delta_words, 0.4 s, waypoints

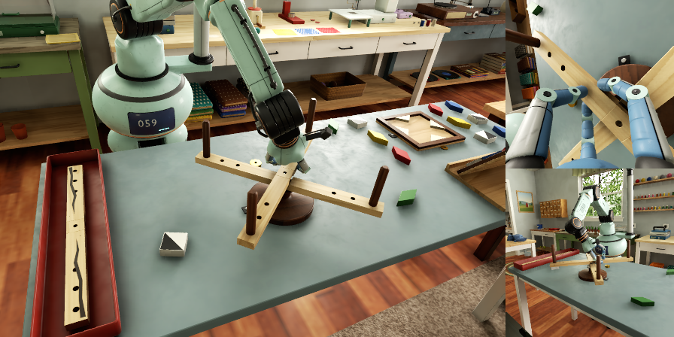R 130 493 735, 24 79 57, -29 62 -73, 24, tips 0 -12 142, 23 8 145, -22 8 145. Base. Camera 1371, 4 58 81, 100 -6 0

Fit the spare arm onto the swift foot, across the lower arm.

R left 2 down 1 near 2 tipaway 0 close 15t500500500i466494481m534494480 B500500500
